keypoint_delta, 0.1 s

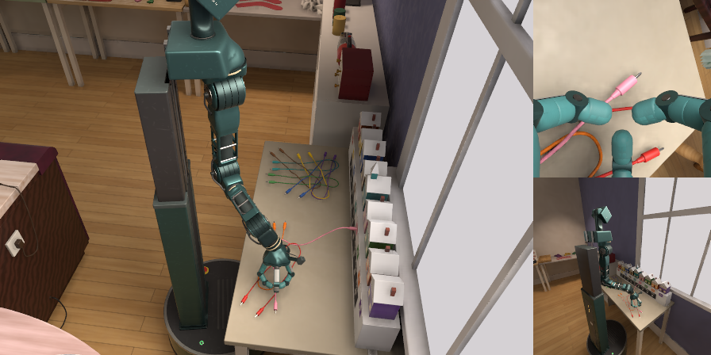R 53 1258 814, 0 83 -56, -87 -28 -41, 21, tips 0 -19 136, 16 9 137, -17 10 136. Base. Camera 1309, 1 67 74, 100 -2 0

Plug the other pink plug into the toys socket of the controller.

R502518478504501503496499499t500500500i500500500m500500500 B500500500
